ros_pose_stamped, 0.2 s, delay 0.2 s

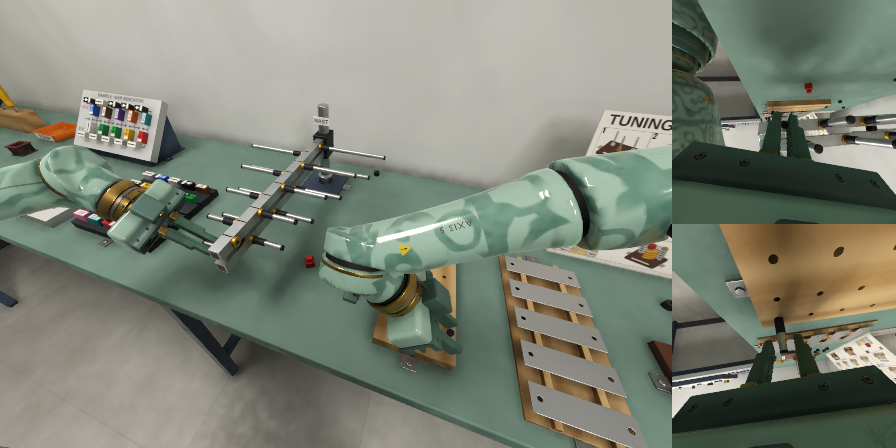R 411 -90 63, 9 -71 -70, 99 12 0, 28. L 422 323 113, 12 -81 -57, 96 -4 26, 9. Base. Head 17 43. Camera 212 26 432, 70 21 -68, 29 -96 0
right_pose: {position: {x: 0.4108, y: -0.0899, z: 0.0634}, orientation: {x: 0.612, y: 0.689, z: -0.257, w: 0.291}}
right_gripper: {position: 0.0282}
left_pose: {position: {x: 0.4225, y: 0.3229, z: 0.1132}, orientation: {x: 0.679, y: 0.568, z: -0.244, w: 0.395}}
left_gripper: {position: 0.0091}
base: {forward: 0.0000, left: 0.0000, turn_left: 0.000}
head: {pan: 0.299, tilt: 0.750}

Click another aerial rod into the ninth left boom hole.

right_pose: {position: {x: 0.4104, y: -0.0912, z: 0.0633}, orientation: {x: 0.612, y: 0.689, z: -0.257, w: 0.290}}
left_pose: {position: {x: 0.4226, y: 0.3245, z: 0.1136}, orientation: {x: 0.678, y: 0.567, z: -0.246, w: 0.398}}
left_gripper: {position: 0.0000}
base: {forward: 0.0000, left: -0.0005, turn_left: -0.001}
